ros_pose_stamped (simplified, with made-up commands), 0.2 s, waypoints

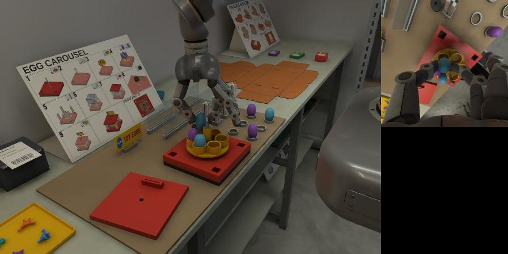R 531 -118 926, -3 -2 -100, -85 -52 3, 24, tips 0 -25 176, 30 95 176, 0 22 178, -30 95 176. Base. Camera 87 510 1314, 53 -70 -48, -81 -59 -4
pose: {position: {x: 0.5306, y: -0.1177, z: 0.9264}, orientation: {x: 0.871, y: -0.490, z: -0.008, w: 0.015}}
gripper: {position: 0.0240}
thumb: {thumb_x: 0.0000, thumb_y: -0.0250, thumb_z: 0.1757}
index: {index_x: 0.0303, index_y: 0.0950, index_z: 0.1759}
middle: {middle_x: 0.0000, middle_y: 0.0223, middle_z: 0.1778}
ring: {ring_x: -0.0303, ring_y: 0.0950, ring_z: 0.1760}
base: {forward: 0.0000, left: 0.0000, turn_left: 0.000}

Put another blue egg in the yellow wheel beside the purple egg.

pose: {position: {x: 0.5311, y: -0.1185, z: 0.9143}, orientation: {x: 0.869, y: -0.494, z: -0.012, w: 0.013}}
gripper: {position: 0.0090}
thumb: {thumb_x: 0.0000, thumb_y: -0.0193, thumb_z: 0.1740}
index: {index_x: 0.0303, index_y: 0.0949, index_z: 0.1759}
middle: {middle_x: 0.0000, middle_y: 0.0134, middle_z: 0.1749}
ring: {ring_x: -0.0303, ring_y: 0.0949, ring_z: 0.1760}
